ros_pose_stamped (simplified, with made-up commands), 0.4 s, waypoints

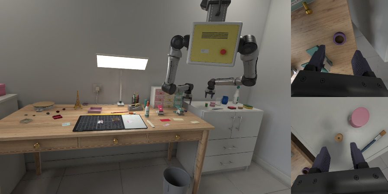R 542 -127 925, 37 1 -93, 3 -100 0, 50. L 394 102 855, 0 1 -100, 0 -100 -1, 64. Base. Camera -1164 146 1221, 94 25 -22, 27 -96 7
right_pose: {position: {x: 0.5420, y: -0.1270, z: 0.9251}, orientation: {x: -0.982, y: -0.012, z: -0.191, w: 0.003}}
right_gripper: {position: 0.0498}
left_pose: {position: {x: 0.3940, y: 0.1023, z: 0.8549}, orientation: {x: -1.000, y: -0.001, z: 0.002, w: 0.005}}
left_gripper: {position: 0.0640}
base: {forward: 0.0000, left: 0.0000, turn_left: 0.000}

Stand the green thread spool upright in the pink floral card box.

right_pose: {position: {x: 0.5643, y: -0.1234, z: 0.8472}, orientation: {x: -0.982, y: -0.016, z: -0.190, w: 0.003}}
left_pose: {position: {x: 0.3945, y: 0.1021, z: 0.7839}, orientation: {x: -1.000, y: -0.001, z: 0.000, w: 0.010}}
base: {forward: 0.0000, left: 0.0002, turn_left: 0.000}
